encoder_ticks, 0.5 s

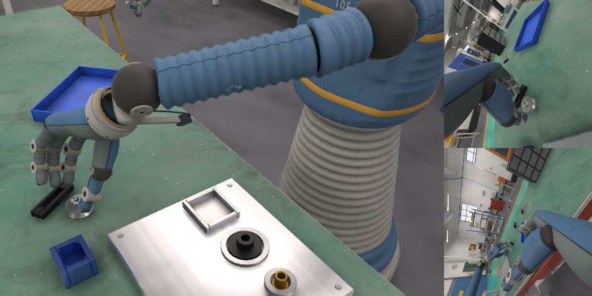R joints 150 38 -48 127 86 -78 -62, 487 -447 256, 36 93 4, 85 -31 -43, 154, tips 26 -17 196, 37 167 198, 7 168 200, -22 168 194. L joints 86 14 80 39 -52 -44 -81, 957 77 45, 40 1 -92, -13 99 -5, 68, tips 26 -27 198, 37 -122 200, 7 -122 200, -22 -123 193. Torso joints 289. Camera 1078 784 628, -45 -67 -59, -83 56 1
3759,2479,1506,3494,3027,1163,1341,154,26,-17,196,37,167,198,7,168,200,-22,168,194,3027,2207,2961,2493,1455,1549,1125,68,26,-27,198,37,-122,200,7,-122,200,-22,-123,193,289

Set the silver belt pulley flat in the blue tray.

3759,2479,1506,3494,3026,1162,1341,154,26,-17,196,37,167,199,7,168,200,-22,168,194,2990,2174,2985,2415,1483,1518,1034,68,26,-27,198,37,-122,200,7,-122,200,-22,-123,193,289
